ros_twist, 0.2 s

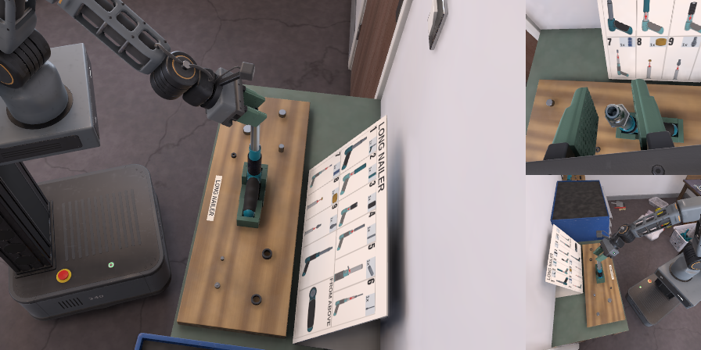R 534 -286 314, 80 -14 -59, -18 -98 -1, 33. Camera 356 -950 1132, 16 52 -84, 97 -26 2

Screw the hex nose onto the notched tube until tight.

twist: {linear: {x: 0.000, y: 0.000, z: 0.000}, angular: {x: 0.00, y: 0.00, z: 0.00}}
gripper: {position: 0.036}
